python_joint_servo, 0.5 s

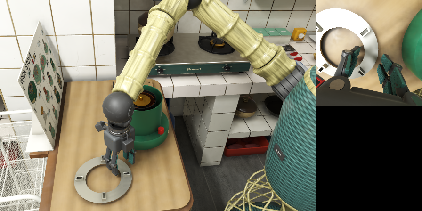R joints 128 23 48 102 -57 -63 113, 731 -46 44, 0 0 -100, -82 -57 0, 56. Torso joints 500. Camera 756 587 800, -16 -76 -63, -98 16 6
arm.servo_j([2.234, 0.401, 0.846, 1.775, -0.990, -1.102, 1.965])
arm.gripper.move(0.056)
torso.move(0.500)

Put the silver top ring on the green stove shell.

arm.servo_j([2.224, 0.398, 0.838, 1.778, -1.000, -1.086, 1.970])
